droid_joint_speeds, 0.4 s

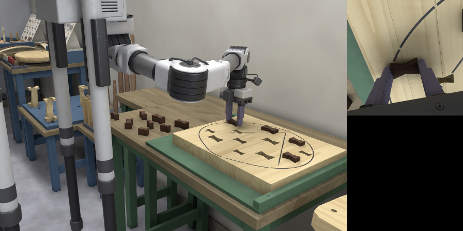R joints 93 84 -91 123 -95 92 31, 587 -208 68, 0 0 -100, -1 -100 0, 41. Torso joints 636. Base. Camera -272 -1023 485, 56 76 -33, 81 -59 0

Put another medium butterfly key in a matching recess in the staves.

[0.00, 0.00, 0.00, 0.00, 0.00, 0.00, 0.00, 0.49, 0.000, 0.000, 0.000, 0.000]
